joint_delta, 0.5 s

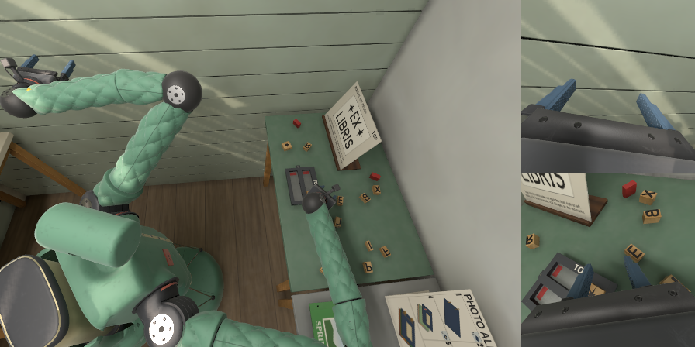R joints 107 55 -107 117 -128 60 72, 840 -243 941, 74 5 -68, 7 -100 0, 56. L joints 129 -7 53 142 121 95 -106, 241 669 1345, 67 74 -7, 73 -67 -10, 110. Torso joints 511. Base. Camera 298 -349 1947, 32 33 -89, 76 -65 4

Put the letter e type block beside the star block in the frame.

R499446495466475666682500 L500500500501500500499500 B500500500
